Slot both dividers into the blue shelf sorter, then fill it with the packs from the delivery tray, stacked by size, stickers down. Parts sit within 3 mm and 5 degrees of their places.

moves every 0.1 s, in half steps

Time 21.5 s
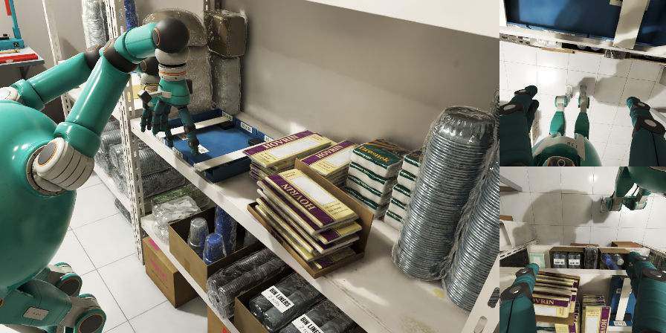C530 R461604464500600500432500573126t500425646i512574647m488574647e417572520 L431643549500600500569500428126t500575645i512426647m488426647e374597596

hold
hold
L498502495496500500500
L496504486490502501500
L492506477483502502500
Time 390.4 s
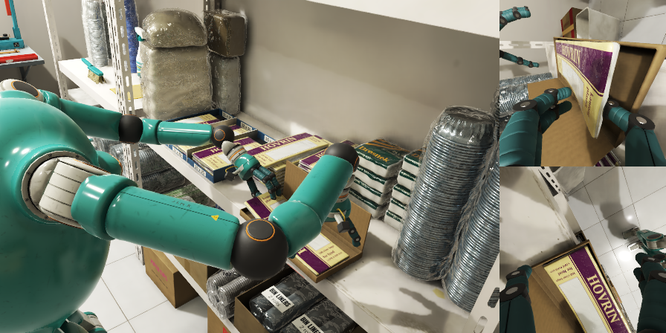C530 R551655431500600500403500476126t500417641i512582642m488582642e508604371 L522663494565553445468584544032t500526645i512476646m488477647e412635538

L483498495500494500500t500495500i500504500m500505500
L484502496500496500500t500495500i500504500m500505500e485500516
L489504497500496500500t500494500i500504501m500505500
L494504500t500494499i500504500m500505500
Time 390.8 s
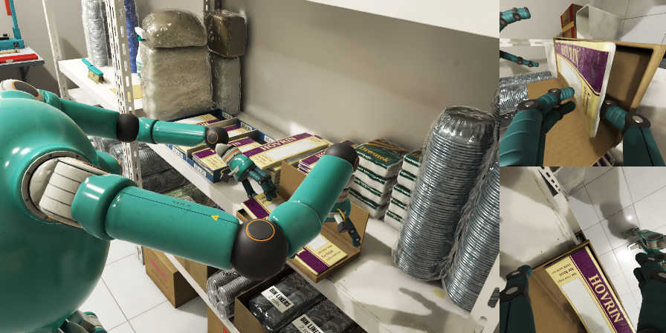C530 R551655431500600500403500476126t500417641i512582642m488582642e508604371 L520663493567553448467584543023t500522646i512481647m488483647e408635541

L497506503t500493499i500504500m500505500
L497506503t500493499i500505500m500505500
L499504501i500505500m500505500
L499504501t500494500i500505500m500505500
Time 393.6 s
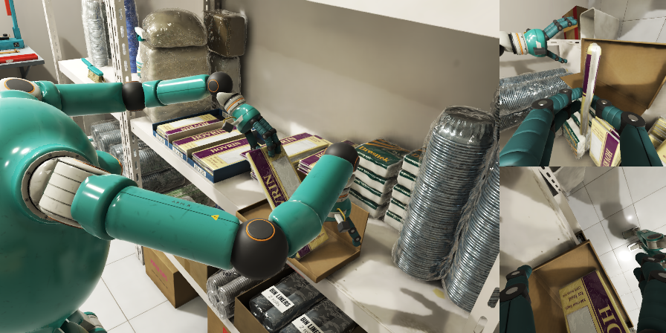C530 R551655431500600500403500476126t500417641i512582642m488582642e508604371 L520621492564561453462578549006t500516646i512494647m488491649e416610545

L477388501506494506500e504424507
L468390502504490504500e495426511
L455398507503484503500
L442410514503480503500
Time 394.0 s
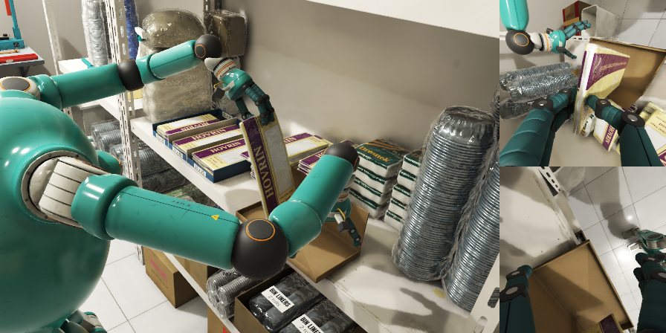C530 R551655431500600500403500476126t500417641i512582642m488582642e508604371 L512599493566564461454575548006t500514645i512493648m488490650e414594547

L431426523501474501500
L423436532500470500500
L415452540500464500500
L409464549499460499500
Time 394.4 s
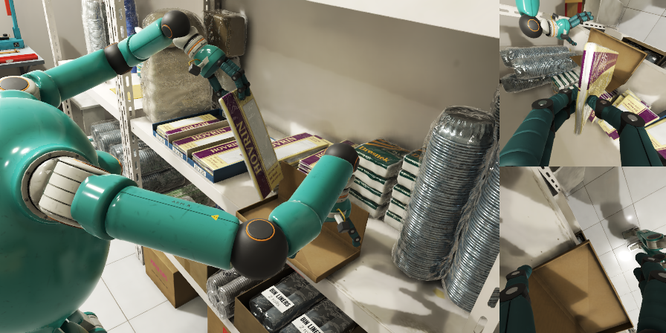C530 R551655431500600500403500476126t500417641i512582642m488582642e508604371 L495587501573565479444575536006t500515645i512494647m488490650e404585555

L408478559497458497500
L410488569497454497500
L414494579500452497500
L419500583500452497500e416480528
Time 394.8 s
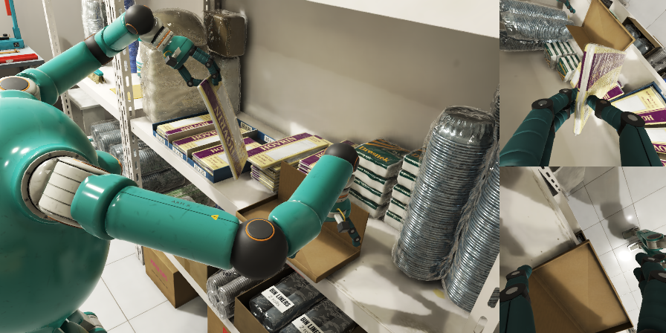C530 R551655431500600500403500476126t500417641i512582642m488582642e508604371 L476584517578562504438577515006t500515645i512494647m488490650e387580563

L423502587498454496500
L430504591498454496500
L445506596500456497500
L459508599500458497500
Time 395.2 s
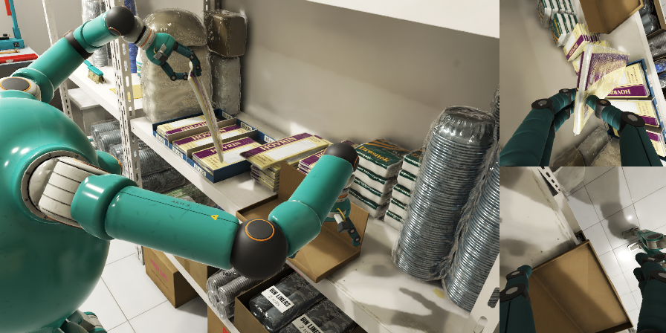C530 R551655431500600500403500476126t500417641i512582642m488582642e508604371 L462586537575560529439579493006t500515645i512493647m488490650e370579567

L473510601500460497500
L484512607500462497500
L500514608501466499500
L511514610503468497500
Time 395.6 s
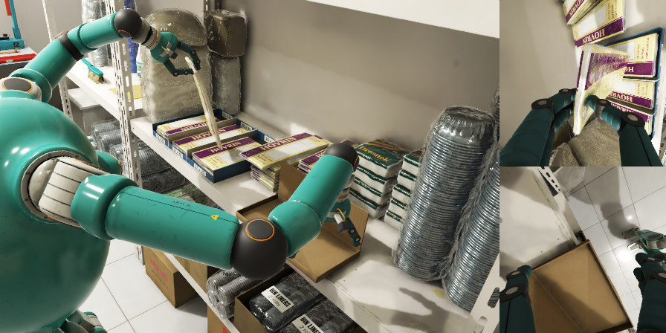C530 R551655431500600500403500476126t500417641i512582642m488582642e508604371 L460588561565559548444580478006t500515645i512493648m488490650e362581569

L526514610503472497500e503510503
L534518609503476497500
L537516607503478497500
L537516598503480497500
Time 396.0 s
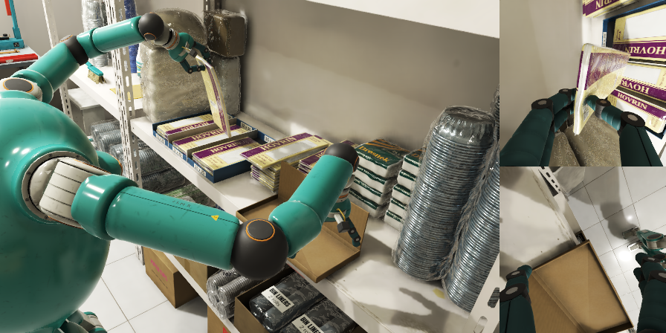C530 R551655431500600500403500476126t500417641i512582642m488582642e508604371 L466592585556558559450581469006t500515645i512493648m488490650e365584569

L535512588503484497500
L532510580501486499500
L527508567500490497500
L523506555501492499500
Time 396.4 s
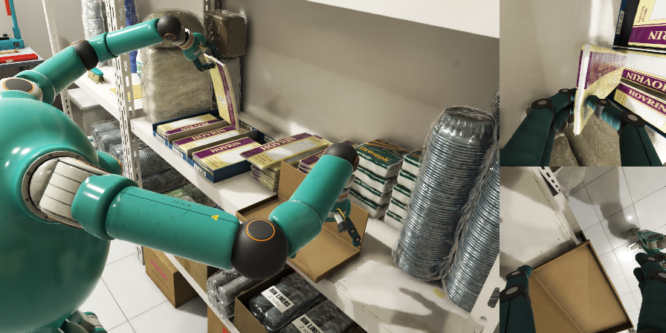C530 R551655431500600500403500476126t500417641i512582642m488582642e508604371 L472595601551557564454581464006t500515645i512493648m488490650e372587569

L517504541
L512502528503498497500
L507500515
L505500510
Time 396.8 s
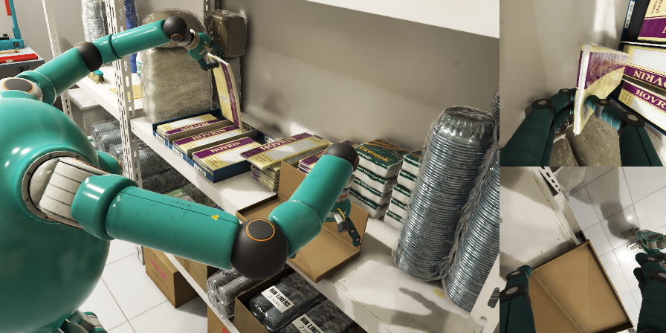C530 R551655431500600500403500476126t500417641i512582642m488582642e508604371 L475596607550556566455582464006t500515645i512493648m488490650e375588568

hold
L501498501
hold
hold
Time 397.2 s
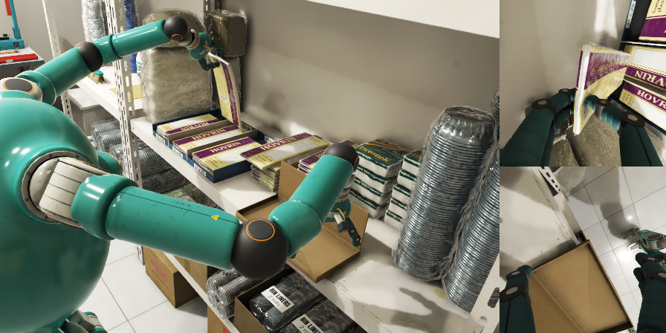C530 R551655431500600500403500476126t500417641i512582642m488582642e508604371 L475595608550556566455582464006t500515645i512493648m488490650e376588568

hold
hold
hold
hold
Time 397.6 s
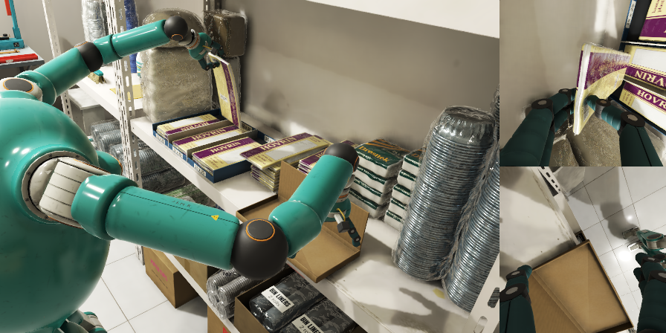C530 R551655431500600500403500476126t500417641i512582642m488582642e508604371 L475595608550556566455582464006t500515645i512493648m488490650e376588568

hold
hold
hold
hold
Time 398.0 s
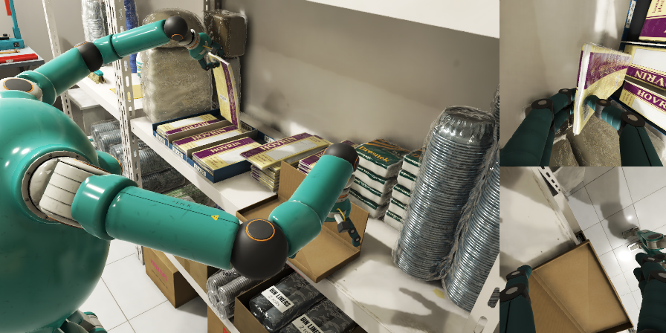C530 R551655431500600500403500476126t500417641i512582642m488582642e508604371 L475595608550556566455582464006t500515645i512493648m488490650e376588568

hold
hold
hold
hold
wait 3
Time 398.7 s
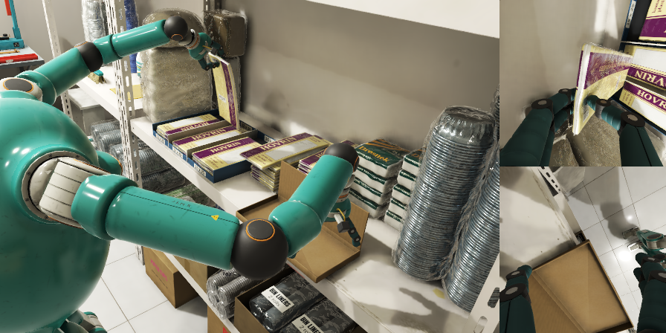C530 R551655431500600500403500476126t500417641i512582642m488582642e508604371 L475595608550556566455582464006t500515645i512493648m488490650e376588568

hold
hold
hold
hold
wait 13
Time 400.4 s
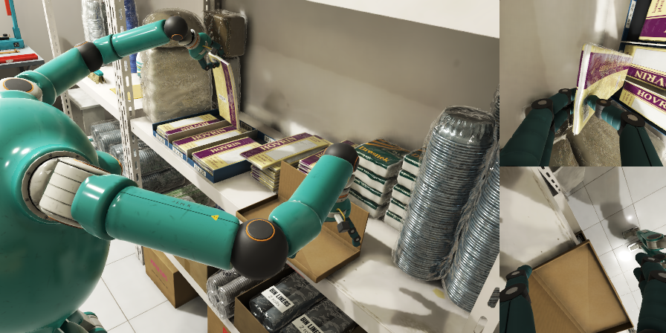C530 R551655431500600500403500476126t500417641i512582642m488582642e508604371 L475595608550556566455582464006t500515645i512493648m488490650e376588568

hold
hold
hold
hold
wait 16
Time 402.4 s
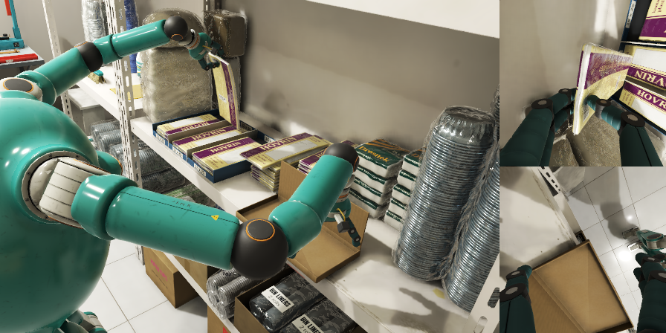C530 R551655431500600500403500476126t500417641i512582642m488582642e508604371 L475595608550556566455582464006t500515645i512493648m488490650e376588568

hold
hold
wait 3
L504498498
L508498500e507492498
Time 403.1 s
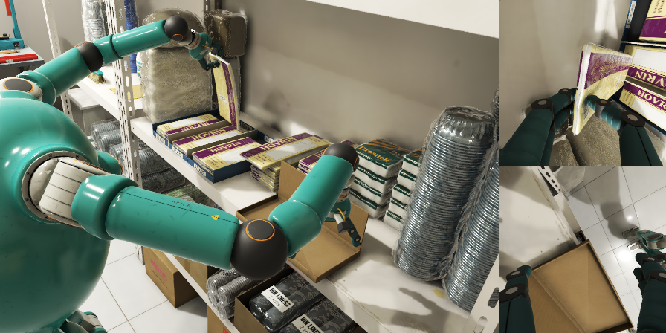C530 R551655431500600500403500476126t500417641i512582642m488582642e508604371 L476595607550556566455582464006t500515645i512493648m488490650e376588568

L517498502500502500500
L524498504500504500500
L530498503501504499500
L533500503501504499500
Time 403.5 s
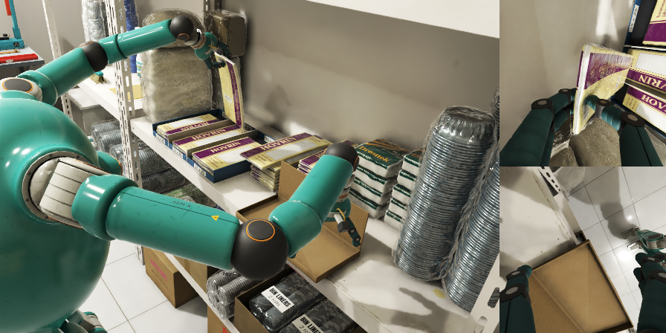C530 R551655431500600500403500476126t500417641i512582642m488582642e508604371 L481595608551556565454582465007t500515645i512493648m488490650e380587567

L533500503500504500500
L531502502500506500500
L521510501
L510522498501502499500
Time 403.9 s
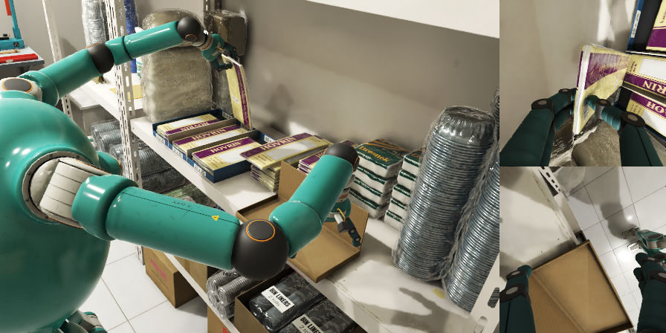C530 R551655431500600500403500476126t500417641i512582642m488582642e508605371 L487597609553557563453582467007t500515645i512493648m488490650e385588565

L490534488499502499500
L467542477497502500500
L444544466496500502500
L431544459493500502500
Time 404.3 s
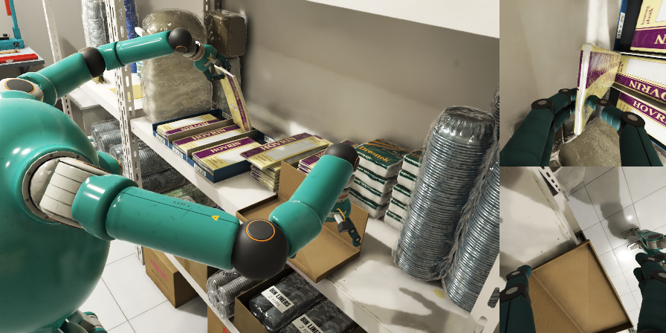C530 R551655431500600500403500476126t500417641i512582642m488582642e508605371 L479606603554558561452581465007t500515645i512493647m488490650e377592568

L428552457493500502500e424510513
L430560458493500502500e427508510
L432568461492500503500e431512506
L437578465490500505500e439516503
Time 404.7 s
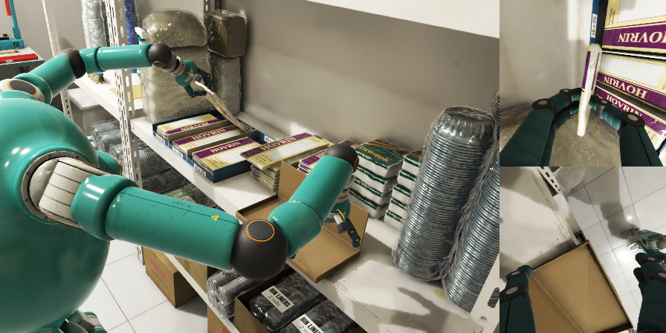C530 R551655431500600500403500476126t500417641i512582642m488582642e508605371 L464619594553562558451578461006t500517646i512495646m488492649e361595570

L444574469492498503500
L447582472492498503500
L453584477492500503500m500509496
L459582483492500503500
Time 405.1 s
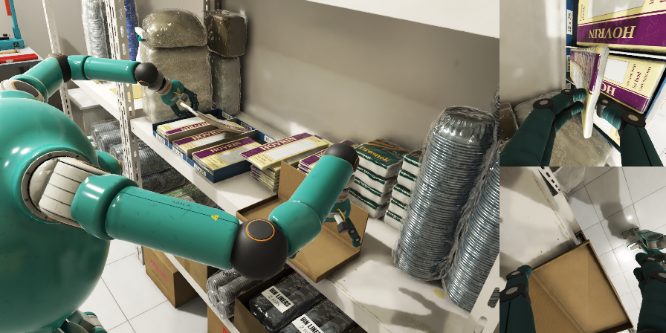C530 R551655431500600500403500476126t500417641i512582642m488582642e508604371 L453637588552566554450575456006t500519647i512498645m488494647e350599570

L467580485493500502500
L474572489493500502500
L480568495
L483562498494498503500e490516499
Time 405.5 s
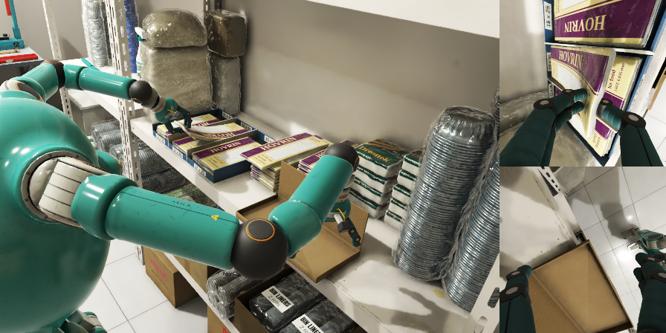C530 R551655431500600500403500476126t500417641i512582642m488582642e508604371 L448652587551569552450572453006t500520647i512499644m488495647e345604569

L486558498e493514499
L489550497496500502500
L491538497496500502500
L493526499
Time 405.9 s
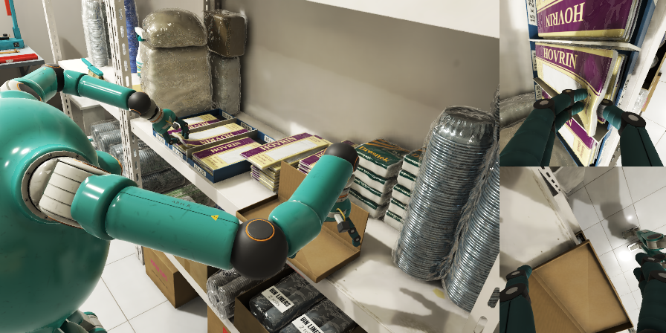C530 R551655431500600500403500476126t500417641i512582642m488582642e508604371 L445662586550571550449571451005t500520647i512499644m488495647e344607569

L496512502
L499506501
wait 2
L500500500
hold
